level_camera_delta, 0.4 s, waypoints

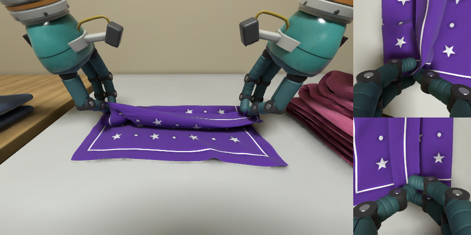R 140 127 242, -17 95 27, 2 -27 96, 0, tips 0 -3 143, 12 3 146, -12 2 147. L -141 128 261, 11 95 30, 3 30 -95, 0, tips 0 8 144, 12 -3 147, -12 -2 146. Base. Head 0 31. Camera 178, 0 52 85, 100 0 0

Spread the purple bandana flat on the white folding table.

R501508489498501496500t500525484i500478487m500477486 L499508499497500502500t500474483i500524486m500521487 B500500500
